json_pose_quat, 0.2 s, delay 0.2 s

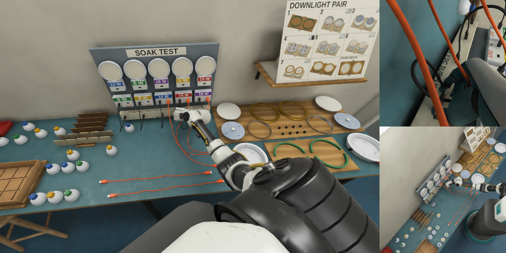R 620 -391 49, 70 -44 -56, 50 86 -5, 13, tips 14 26 124, 15 66 125, 7 43 74, -10 41 66, -22 39 59. Base. Head -36 50. Camera 55 -50 717, 52 -38 -77, -59 -81 0
{"arm": {"position": [0.620, -0.391, 0.049], "rotation": [0.448, 0.218, 0.855, -0.144], "gripper": 0.013, "thumb": [0.014, 0.026, 0.124], "index": [0.015, 0.066, 0.125], "middle": [0.007, 0.043, 0.074], "ring": [-0.010, 0.041, 0.066], "little": [-0.022, 0.039, 0.059]}, "base": [0.000, 0.000, 0.000], "head": [-0.629, 0.868]}

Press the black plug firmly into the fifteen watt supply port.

{"arm": {"position": [0.614, -0.389, 0.053], "rotation": [0.448, 0.223, 0.855, -0.135], "gripper": 0.011, "thumb": [0.015, 0.028, 0.124], "index": [0.015, 0.065, 0.125], "little": [-0.021, 0.039, 0.059]}}
